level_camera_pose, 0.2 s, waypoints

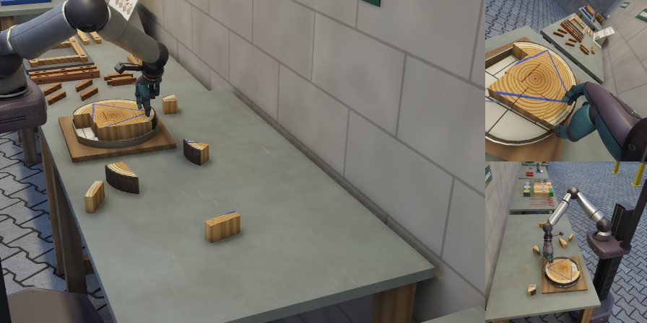R -301 786 2004, 0 100 0, -35 0 94, 51, tips 15 13 124, 24 80 125, 7 80 125, -10 40 66, -22 39 59. Base. Camera 892, 0 44 90, 100 -1 0
R425696751500600500465500594051t500500500i500500500m500500500r500500500l500500500 B500500500

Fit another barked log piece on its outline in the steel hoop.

R425697751500600500465500594051 B489501498
